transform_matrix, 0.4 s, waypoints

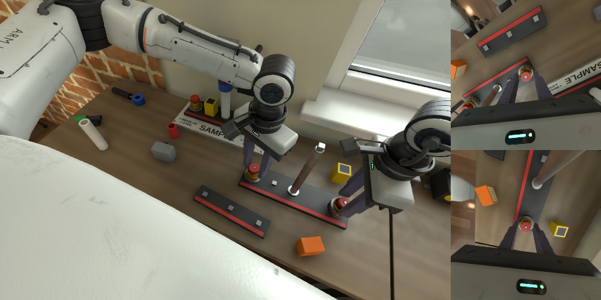R 426 -128 59, 0 0 -100, 99 17 0, 40. L 415 96 61, 0 0 -100, 33 94 0, 40. Base. Head 28 54. Camera 135 34 516, 52 28 -81, 47 -88 0
right matrix: -0.166 0.986 0.000 0.426 0.986 0.166 0.002 -0.128 0.002 0.000 -1.000 0.059; gripper: 0.040
left matrix: -0.945 0.328 -0.003 0.415 0.328 0.945 0.000 0.096 0.003 -0.001 -1.000 0.061; gripper: 0.040
base: 0.000 0.000 0.000
head: 0.487 0.943

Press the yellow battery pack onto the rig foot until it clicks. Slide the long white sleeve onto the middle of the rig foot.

right matrix: -0.192 0.981 0.000 0.426 0.981 0.192 0.002 -0.128 0.002 0.000 -1.000 0.076; gripper: 0.051
left matrix: -0.943 0.334 -0.003 0.414 0.334 0.943 -0.001 0.098 0.003 -0.002 -1.000 0.075
